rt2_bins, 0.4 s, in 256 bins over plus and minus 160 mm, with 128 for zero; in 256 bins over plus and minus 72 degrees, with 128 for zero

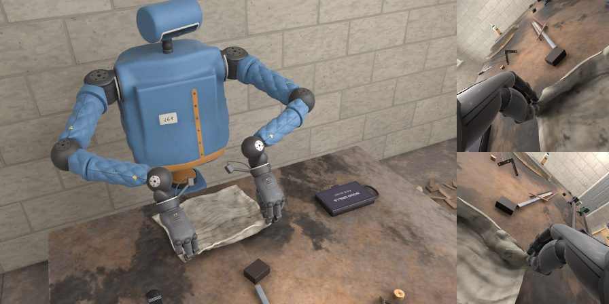R 627 -145 53, -1 0 -100, 99 14 -1, 0, tips 17 41 121, 25 59 124, 6 56 123, -14 43 56. L 592 122 51, -2 0 -100, -99 -14 2, 1, tips 18 -40 122, 25 -59 124, 6 -57 124, -14 -43 56. Camera 1427 -300 873, -80 29 -53, 37 93 -5

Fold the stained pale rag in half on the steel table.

0 124 127 132 128 128 128 255 128 128 128 128 128 128 128 128 128 128 128 128 123 127 133 128 128 128 255 128 127 128 128 129 128 128 129 128 128 128 128
